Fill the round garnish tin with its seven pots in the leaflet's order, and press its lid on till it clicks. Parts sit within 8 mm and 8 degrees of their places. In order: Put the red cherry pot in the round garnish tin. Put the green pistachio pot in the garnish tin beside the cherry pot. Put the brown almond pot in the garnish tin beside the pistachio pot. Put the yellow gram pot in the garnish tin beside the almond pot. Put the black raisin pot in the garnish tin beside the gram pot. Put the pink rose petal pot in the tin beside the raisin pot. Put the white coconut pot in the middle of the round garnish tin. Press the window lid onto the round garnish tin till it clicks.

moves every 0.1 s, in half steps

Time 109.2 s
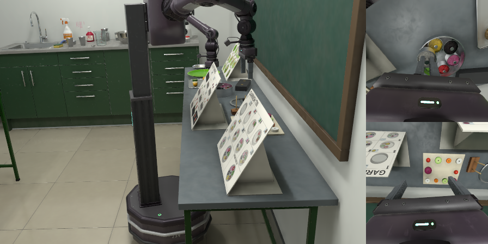C521 R569598651502600500489501599110e521505599 L542644823500600500548500588011e488531849

L564496538
L543498527
L525498517
L511498508
hold
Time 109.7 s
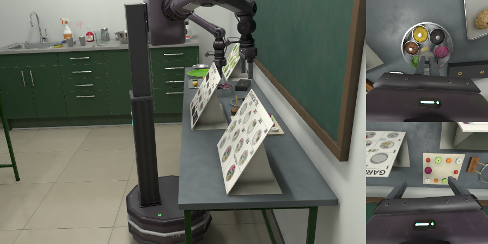C521 R569598651502600500489501599110e521505599 L554644830500600500548500588011e494532846

hold
hold
hold
hold
hold
L496508499
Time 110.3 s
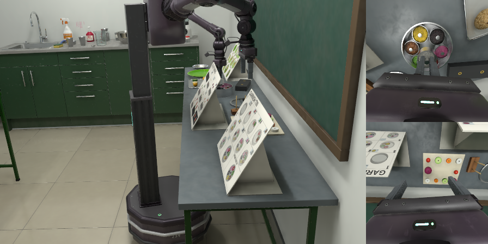C521 R569598651502600500489501599110e521505599 L554644830500600500548500588011e494532846

L494520501
L493528503
L496532501e518508492
L498532500e516508491
L500528500
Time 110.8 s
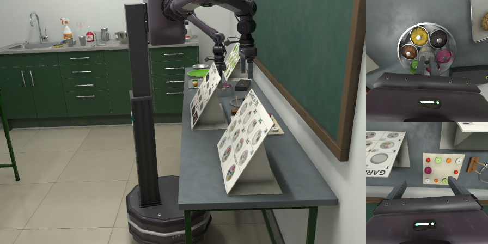C521 R569598651502600500489501599110e521505599 L553653830500600500548500588011e497535845

L496534499
L496536499
L498530500
L498522500500500500514
L498512500
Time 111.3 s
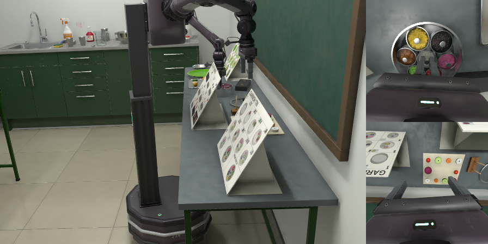C521 R569598651502600500489501599110e521505599 L553661830500600500548500588012e500540842

hold
hold
hold
L498498500
L498496500
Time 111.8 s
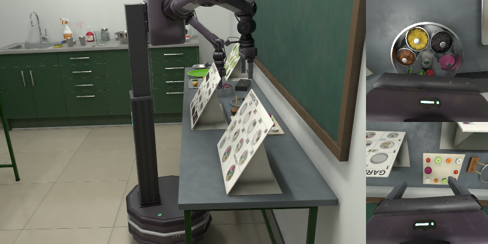C521 R569598651502600500489501599110e521505599 L553662830500600500548500588025e500540842

L498486500
L498474498
L501454494
L508440483
L524452456
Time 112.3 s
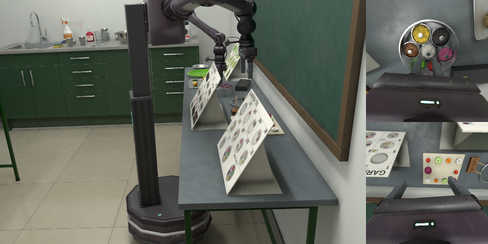C521 R568598651502600500489501599110e521505599 L555651827500600500548500588025e498536844

L535476428500500500520e545498479
L545490413
L547496414
L545500413
L544500415
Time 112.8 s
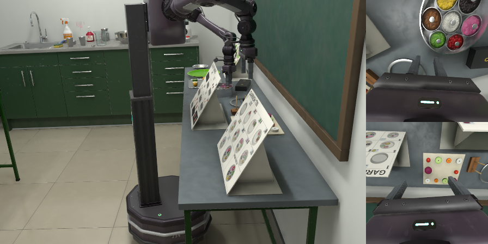C521 R569598651502600500489501599110e521505599 L568649803500600500548500588042e512539836

L544500415e560512445
L542498415
L544498415
L544500415
L540500425
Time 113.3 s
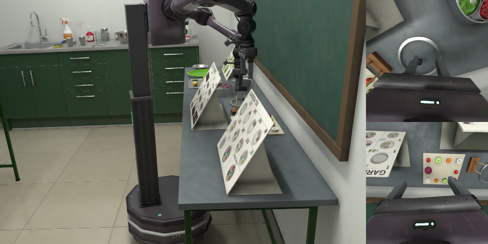C521 R569598651502600500489501599110e521505599 L579649782500600500548500588045e527543819

L534498436
L522498455
L512498474
L504498489
hold
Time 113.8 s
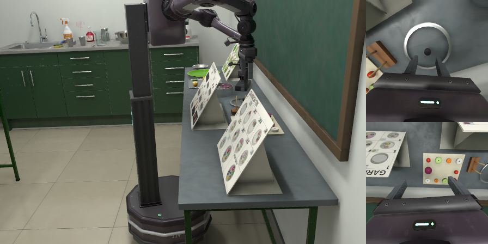C521 R569598651502600500489501599110e521505599 L586649770500600500548500588045e533545809

hold
hold
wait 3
L497498504
hold
hold
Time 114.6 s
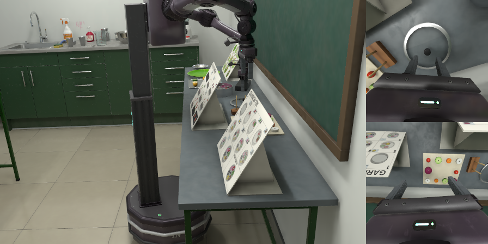C521 R569598651502600500489500599110e521505599 L586649771500600500548500588045e533545809

hold
L495508503
L497520504
L497538504
L497552505e501520474
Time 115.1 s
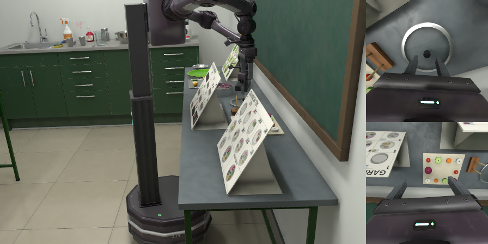C521 R569598651502600500489500599110e521505599 L585656771500600500548500588045e533547807

L497556505
L500550502
L496538501
L496522501
L498508502
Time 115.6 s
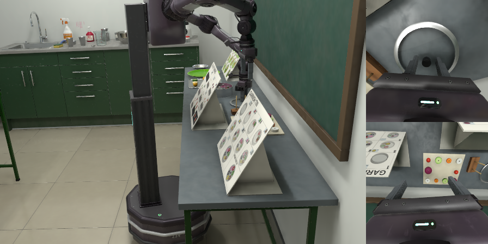C521 R569598651502600500489501599110e521505599 L586667771500600500548500588045e533553801

hold
hold
L498498502500500500460
L498498502498500500460
L498498502498500498460
hold
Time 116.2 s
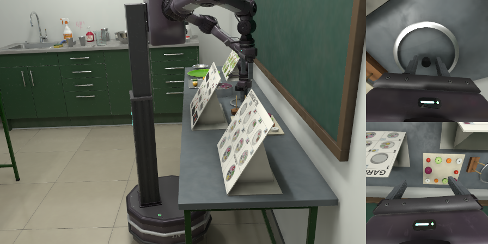C521 R569598651502600500489500599110e521505599 L586667772501600500548500588043e532553802

L496500501500500500500
L498500502500500500464
L498498502
hold
L498492502
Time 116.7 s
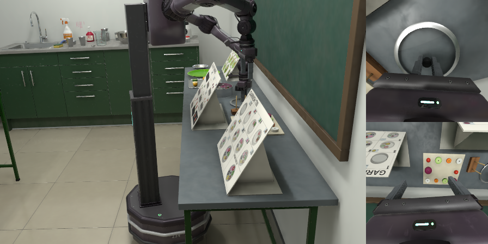C521 R569598651502600500489500599110e521505599 L586667772500600499548500588023e532553802

L498480502
L498458502
L498432502
L491420514
L475426540e485456560
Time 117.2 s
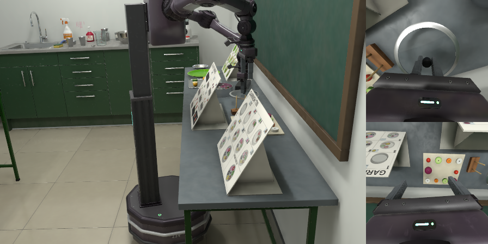C521 R569598651502600500489500599110e521505599 L584651774501600500548500588023e531546810

L462448566e474462568
L452472584
L448488591
L448492591
L448492591
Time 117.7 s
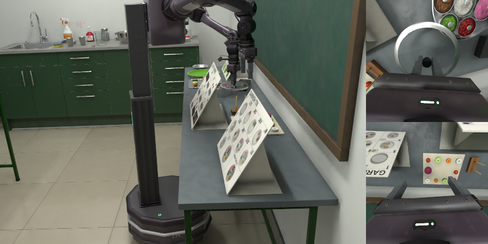C521 R569598651502600500489501599110e521505599 L571645797501600499548500588023e518539831

L448490591
L448490591e446478544
L448492591e445476540
L449492585
L453492580
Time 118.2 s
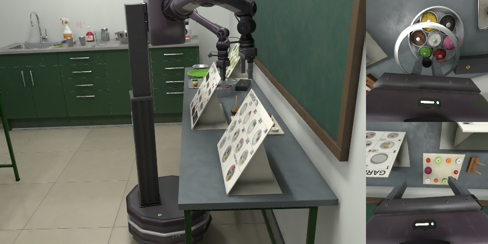C521 R569598651502600500489501599110e521505599 L557643822501600499548500588023e500533844

L465492562502498500500
L475494542
L487496522
hold
L498498500500500500500
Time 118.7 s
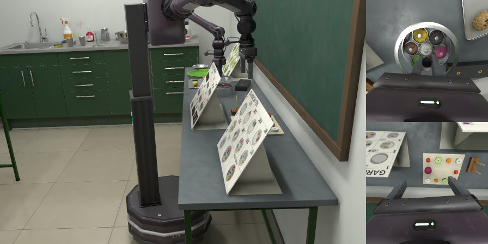C521 R569598651502600500489501599110e521505599 L553643830500600500547500588023e493532847

hold
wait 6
L498498498
hold
hold
hold
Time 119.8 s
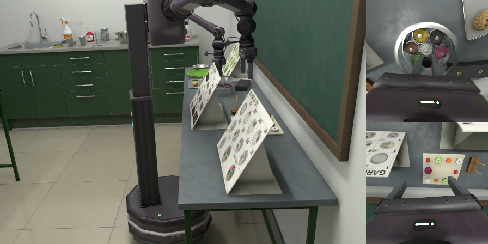C521 R569598651502600500489501599110e521505599 L553643830500600500547500588023e493532847

L500502498502500502500
L500508498503500505500
L501518496504500509500
L503524495504500511500
L503526495505500507500
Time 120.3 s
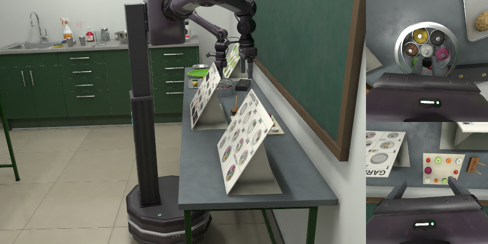C521 R569598651502600500489501599110e521505599 L554647830494600503547501588023e500534844

L500524498504500503500
L498518500
L496510501
L494504501
L493502503
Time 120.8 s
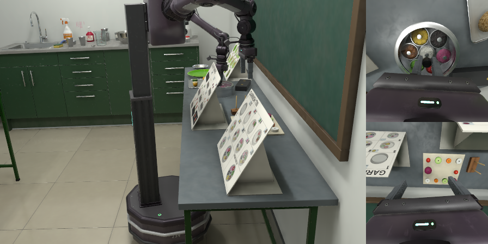C521 R568598651502600500489501599110e521505599 L554652829493600504547500588023e502537842

L491500504
L491498504
L494502501496500497500
L494504501495500493500
L496506501496500491500
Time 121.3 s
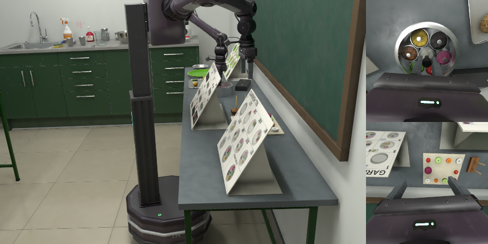C521 R569598651502600500489501599110e521505599 L553653830495600502547500588023e499537844

L496506501496500491500
L498504500497500493500
L498504498498500498500
hold
hold
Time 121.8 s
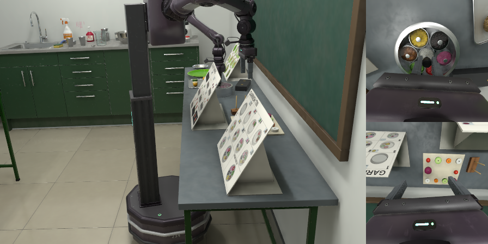C521 R568598651502600500489501599110e521505599 L552655830500600500548500588023e497537845

hold
hold
L500498500
L500504500
L498508500
L498512500
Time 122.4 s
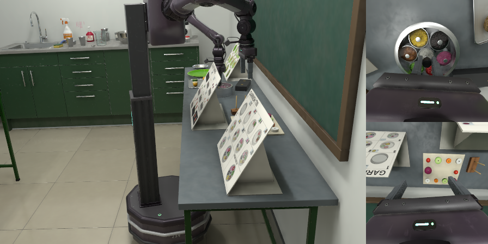C521 R568598651502600500489501599110e521505599 L553655830500600500547500588023e497537844

L498518500
L498524500
L498528500
L498530500
L498526500
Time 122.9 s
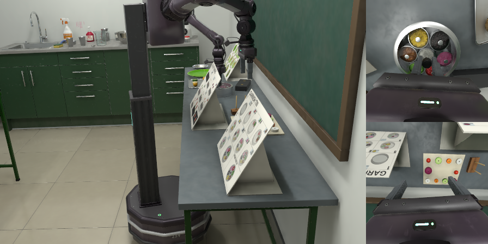C521 R568598650502600500489500599110e521504599 L553657830500600500547500588024e498539844

hold
hold
L498500502
L496498501500500500522
L496498499
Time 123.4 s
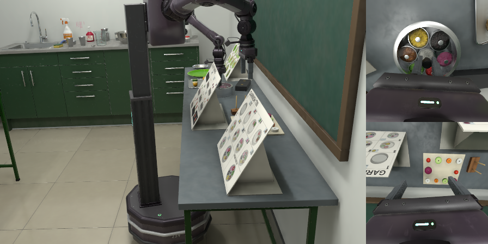C521 R569598651502600500489501599110e521504599 L553657830500600500547500588023e497538844

hold
hold
hold
hold
L498498500
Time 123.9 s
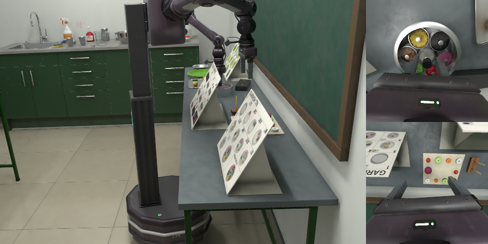C521 R568598651502600500489501599110e521505599 L552657830500600500547500588045e497538844

L498488500
L498474500
L498452500
L498430500
L498414500
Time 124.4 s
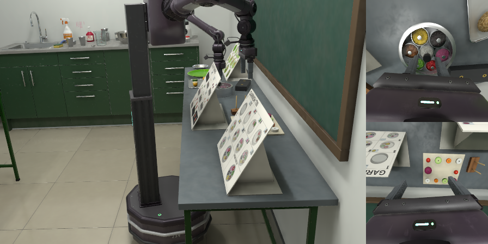C521 R569598651502600500489501599110e521505599 L552646830500600500547500588045e493534847

L498406500
L498412500
L498422500e491468506
L498444500e495478503
L498468500
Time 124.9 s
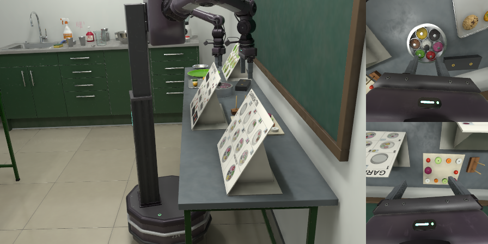C521 R568598651502600500489501599110e521505599 L553625830500600500547500588045e487526849

L496486499
hold
hold
hold
hold
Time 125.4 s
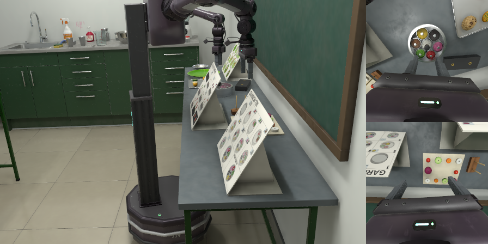C521 R569598651502600500489501599110e521505599 L552623830500600500547500588045e487525850

hold
hold
hold
hold
hold
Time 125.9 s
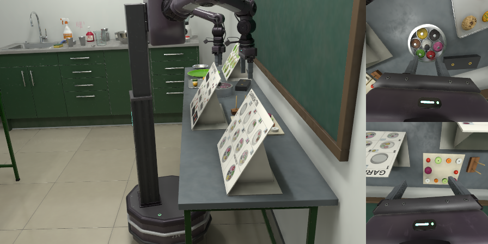C521 R569598651502600500489501599110e521505599 L552623830500600500547500588045e487525850

done
